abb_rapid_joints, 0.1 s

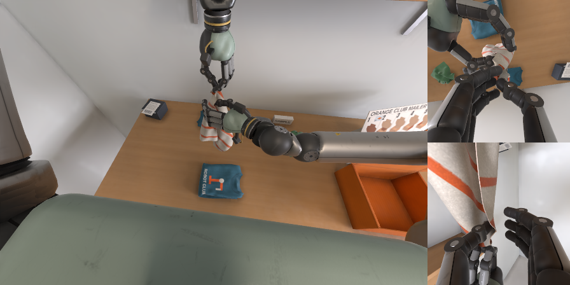R joints 82 47 -109 138 19 -37 -21, 482 62 1228, 60 79 -14, -79 61 1, 19, tips 0 -19 144, 23 17 147, 0 18 146, -23 18 147. L joints 137 11 -119 91 -72 46 60, 524 51 1284, 0 0 -100, 26 97 0, 0, tips 0 5 143, 23 -3 145, 0 -11 147, -23 -4 145. Torso joints 852. Base. Head 7 57. Camera 124 8 1565, 53 7 -84, 13 -99 0
T_ROB_R: MoveAbsJ [82.2,47.4,-108.6,138.3,19.1,-37.0,-20.8], vmax, fine, tool0;
T_ROB_R: g_MoveTo 18.8;
T_ROB_R: Set_thumb [0.0,-19.0,144.1];
T_ROB_R: Set_index [23.0,17.4,146.7];
T_ROB_R: Set_middle [0.0,17.6,146.5];
T_ROB_R: Set_ring [-23.0,17.5,146.5];
T_ROB_L: MoveAbsJ [137.1,11.2,-118.6,91.1,-71.8,45.6,60.3], vmax, fine, tool0;
T_ROB_L: g_MoveTo 0.0;
T_ROB_L: Set_thumb [0.0,4.9,143.0];
T_ROB_L: Set_index [23.0,-3.1,144.9];
T_ROB_L: Set_middle [0.0,-11.2,147.2];
T_ROB_L: Set_ring [-23.0,-3.5,145.0];
Set_torso [852.2];
Set_base [0.0,0.0,0.0];
Set_head [7.4,57.2];

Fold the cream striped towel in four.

T_ROB_R: MoveAbsJ [82.2,47.5,-108.6,138.3,19.1,-37.0,-20.8], vmax, fine, tool0;
T_ROB_R: g_MoveTo 16.5;
T_ROB_R: Set_thumb [0.0,-18.0,144.1];
T_ROB_R: Set_index [23.0,16.3,146.7];
T_ROB_R: Set_middle [0.0,16.2,147.1];
T_ROB_R: Set_ring [-23.0,16.1,147.2];
T_ROB_L: g_MoveTo 0.6;
T_ROB_L: Set_thumb [0.0,-0.3,140.5];
T_ROB_L: Set_index [23.0,-3.0,144.9];
T_ROB_L: Set_middle [0.0,-3.2,144.2];
T_ROB_L: Set_ring [-23.0,-4.3,145.1];
Set_base [0.0,-0.1,0.0];
Set_head [7.5,57.2];
